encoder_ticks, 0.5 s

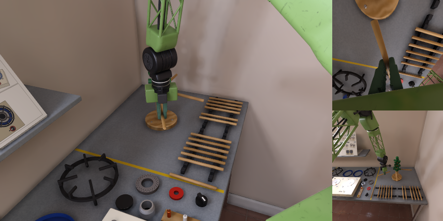R joints -12 51 117 1 13 30, 752 149 139, 0 0 -100, -31 -95 0, 10. Torso joints 871. Base. Camera 24 465 688, 76 -35 -54, -43 -90 -3
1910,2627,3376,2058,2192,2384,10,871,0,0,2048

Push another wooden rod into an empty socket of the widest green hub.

1888,2642,3258,2090,2300,2703,0,871,0,0,2048
